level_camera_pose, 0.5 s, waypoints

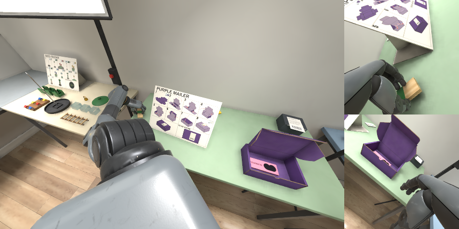R 599 498 -94, 0 100 0, 25 0 97, 96, tips 17 -10 123, 29 104 124, 6 104 125, -18 103 121. L -253 631 630, -1 99 17, -98 2 -21, 30, tips 17 -24 123, 26 -69 124, 6 -71 125, -13 -41 57. Base. Head 62 46. Camera 670, 0 72 69, 100 0 0
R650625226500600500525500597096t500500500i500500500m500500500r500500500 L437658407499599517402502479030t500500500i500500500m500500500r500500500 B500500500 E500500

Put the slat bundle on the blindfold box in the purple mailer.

R650625226500600500525500597095t500501500 L441640387499599517402502479015t501483496i499508499m500512497r500498499
